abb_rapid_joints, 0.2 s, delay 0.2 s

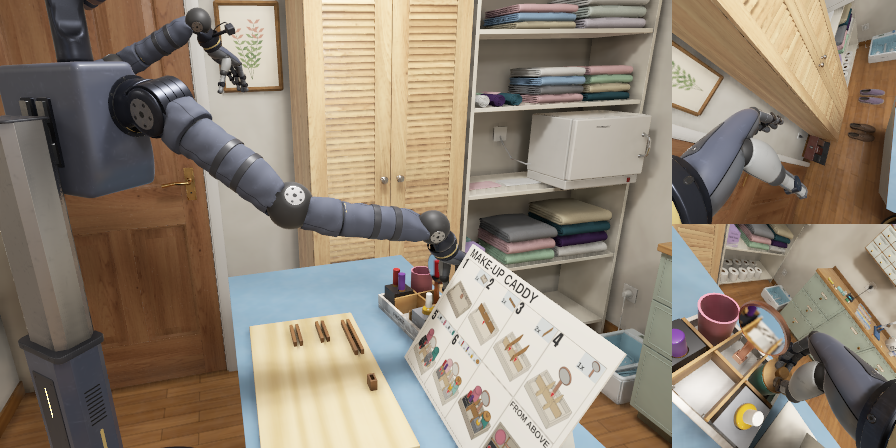R joints 12 51 19 40 -118 47 146, 421 -744 107, 0 1 -100, 92 -40 -1, 12, tips 15 33 124, 23 59 125, 6 61 125, -10 43 56, -22 42 51. L joints 103 20 -71 87 67 -98 62, 589 43 577, 0 0 -100, -100 0 0, 96, tips 15 12 123, 21 -106 124, 4 -106 125, -13 -107 122, -28 -104 102. Torso joints 917. Base. Camera -602 -1008 632, 82 47 -32, 49 -87 -3
T_ROB_R: MoveAbsJ [11.5,51.4,19.0,40.1,-117.8,47.3,146.2], vmax, fine, tool0;
T_ROB_R: g_MoveTo 11.6;
T_ROB_R: Set_thumb [15.1,33.0,123.8];
T_ROB_R: Set_index [23.5,58.7,124.8];
T_ROB_R: Set_middle [5.7,60.6,124.8];
T_ROB_R: Set_ring [-9.7,42.8,55.9];
T_ROB_R: Set_little [-21.8,41.7,51.2];
T_ROB_L: MoveAbsJ [102.9,19.6,-71.1,86.6,66.6,-98.3,61.5], vmax, fine, tool0;
T_ROB_L: g_MoveTo 96.0;
T_ROB_L: Set_thumb [15.1,12.0,123.1];
T_ROB_L: Set_index [21.1,-105.7,124.2];
T_ROB_L: Set_middle [4.0,-106.2,125.3];
T_ROB_L: Set_ring [-12.5,-106.9,121.6];
T_ROB_L: Set_little [-28.1,-104.4,102.2];
Set_torso [916.7];
Set_base [0.0,0.0,0.0];

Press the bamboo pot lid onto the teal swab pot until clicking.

T_ROB_R: MoveAbsJ [14.3,50.9,18.1,35.7,-117.3,46.3,143.0], vmax, fine, tool0;
T_ROB_R: g_MoveTo 0.0;
T_ROB_R: Set_thumb [17.1,48.0,118.9];
T_ROB_R: Set_index [22.5,53.2,123.3];
T_ROB_R: Set_middle [5.7,52.5,121.8];
T_ROB_R: Set_ring [-9.8,43.1,55.7];
T_ROB_R: Set_little [-21.5,41.7,51.2];
T_ROB_L: MoveAbsJ [103.0,19.0,-71.2,85.8,66.5,-98.2,61.3], vmax, fine, tool0;
